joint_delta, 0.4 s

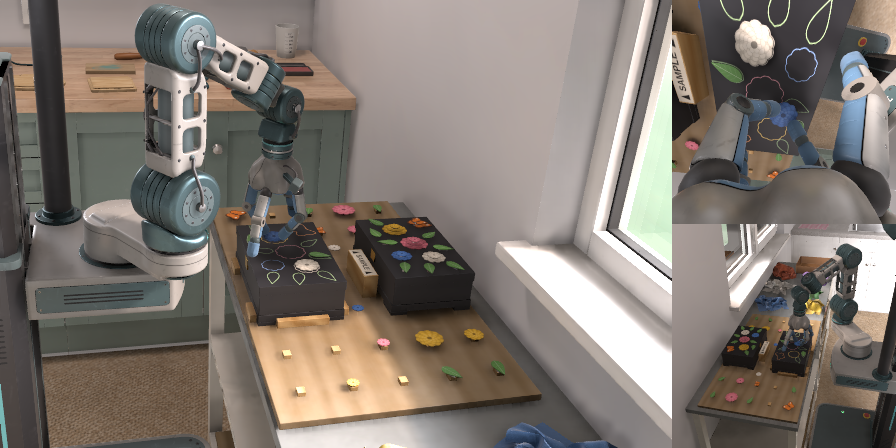R joints 58 -94 -7 135 -1 52 -108, 351 12 143, 0 1 -100, -82 57 0, 20, tips 0 -20 157, 98 0 156, 0 19 156, -100 0 155. Torso joints 536. Base. Camera 46 -1431 837, 26 87 -42, 96 -25 7

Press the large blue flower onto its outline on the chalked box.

R568538464548503493399485t500505498i499500501m500492497r500500500 B500500500
